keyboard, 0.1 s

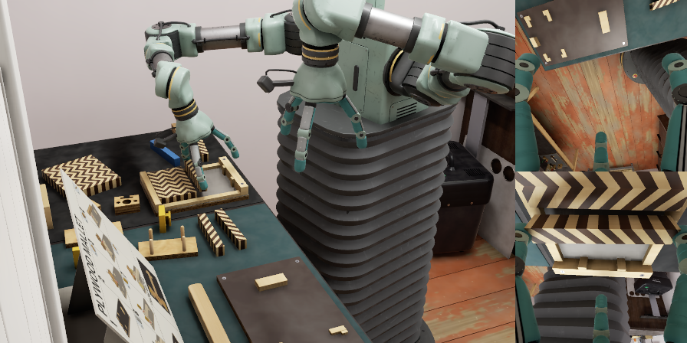R -114 747 1424, 33 94 8, 12 -12 98, 142, tips 0 -87 144, 75 47 143, -57 34 151. L 104 490 1014, 0 100 0, -61 0 80, 142, tips 0 82 147, 71 -41 147, -71 -41 147. Base. Camera 812, 0 47 88, 100 0 0

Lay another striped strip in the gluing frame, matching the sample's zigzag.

R> a1 f5 s1 x13
